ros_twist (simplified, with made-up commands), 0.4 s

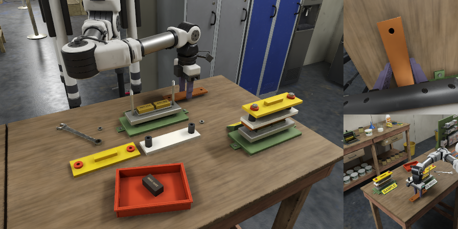R 531 204 882, 1 0 -100, 100 0 1, 41. Base. Camera 1266 -254 1343, -74 40 -55, 47 88 1

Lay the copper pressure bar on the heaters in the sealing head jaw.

twist: {linear: {x: 0.027, y: -0.059, z: 0.184}, angular: {x: 0.00, y: 0.00, z: 0.00}}
gripper: {position: 0.033}
cmd_vel: {linear: {x: 0.000, y: 0.000}, angular: {z: 0.000}}
